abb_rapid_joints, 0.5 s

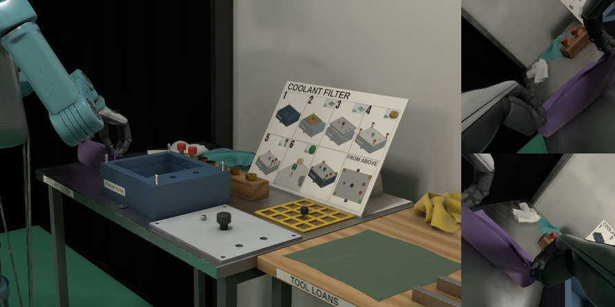R joints 24 27 -62 118 -4 -86 65, 382 -90 85, 4 0 -100, 100 0 4, 0, tips 15 42 123, 20 56 125, 5 56 125. L joints 11 21 -45 119 -9 -83 49, 383 104 85, 3 0 -100, -100 1 -3, 1, tips 16 -42 122, 21 -57 124, 4 -58 124. Torso joints 418. Base. Camera -447 -1663 511, 60 76 -24, 79 -62 0
T_ROB_R: MoveAbsJ [24.0,27.1,-61.6,118.1,-4.0,-86.2,65.4], vmax, fine, tool0;
T_ROB_R: g_MoveTo 0.0;
T_ROB_R: Set_thumb [15.1,41.7,123.1];
T_ROB_R: Set_index [20.4,55.6,125.0];
T_ROB_R: Set_middle [4.6,55.7,124.7];
T_ROB_L: MoveAbsJ [10.9,21.0,-45.4,119.3,-8.9,-83.2,49.0], vmax, fine, tool0;
T_ROB_L: g_MoveTo 1.0;
T_ROB_L: Set_thumb [16.0,-41.6,121.9];
T_ROB_L: Set_index [21.3,-57.3,123.7];
T_ROB_L: Set_middle [4.2,-58.0,123.7];
Set_torso [417.8];
Set_base [0.0,0.0,0.0];

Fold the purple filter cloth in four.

T_ROB_R: MoveAbsJ [25.1,24.4,-61.4,110.5,-3.2,-81.7,64.9], vmax, fine, tool0;
T_ROB_R: Set_thumb [16.3,52.3,118.7];
T_ROB_R: Set_index [19.9,45.8,121.2];
T_ROB_R: Set_middle [4.8,52.6,123.4];
T_ROB_L: MoveAbsJ [12.0,21.2,-44.0,112.9,-6.3,-77.7,48.5], vmax, fine, tool0;
T_ROB_L: g_MoveTo 0.0;
T_ROB_L: Set_thumb [16.8,-49.3,119.0];
T_ROB_L: Set_index [20.8,-51.6,121.7];
T_ROB_L: Set_middle [4.3,-55.9,122.8];
Set_base [0.0,-0.1,0.0];
